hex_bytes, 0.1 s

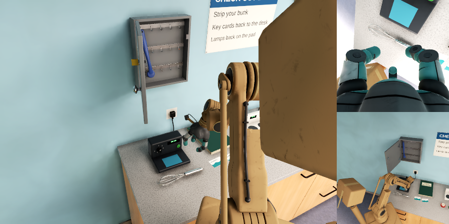R 125 701 800, -38 93 -5, 89 37 28, 59, tips 0 -40 120, 34 20 120, -35 20 120. Camera 919, 0 54 84, 100 0 0

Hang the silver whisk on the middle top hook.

7E084D898791804A328DF800800800800800800800800800
